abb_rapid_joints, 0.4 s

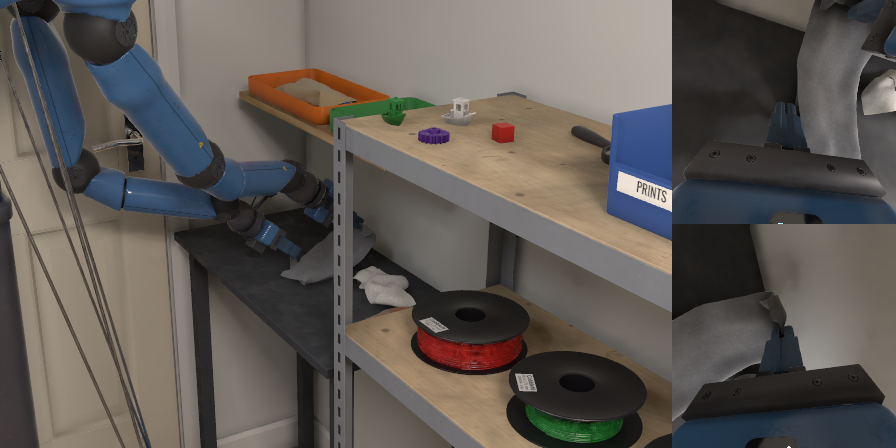R joints -29 32 44 -41 -35 144, 713 42 104, 78 1 -62, 62 0 78, 4. L joints -19 2 77 -27 -33 -141, 583 105 34, 76 0 -65, 5 -100 5, 2. Torso joints 737. Base. Camera -367 -1725 899, 47 81 -36, 86 -50 0
T_ROB_R: MoveAbsJ [-29.2,32.3,43.8,-40.6,-35.2,144.0], vmax, fine, tool0;
T_ROB_R: g_MoveTo 4.3;
T_ROB_L: MoveAbsJ [-18.6,1.6,76.8,-26.9,-33.1,-140.6], vmax, fine, tool0;
T_ROB_L: g_MoveTo 1.7;
Set_torso [736.8];
Set_base [0.0,0.0,0.0];

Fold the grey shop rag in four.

T_ROB_R: MoveAbsJ [-29.2,32.3,43.9,-40.7,-35.2,144.1], vmax, fine, tool0;
T_ROB_R: g_MoveTo 2.1;
T_ROB_L: MoveAbsJ [-19.2,0.6,78.2,-27.2,-33.7,-140.1], vmax, fine, tool0;
T_ROB_L: g_MoveTo 2.8;
Set_base [0.1,0.0,0.0];
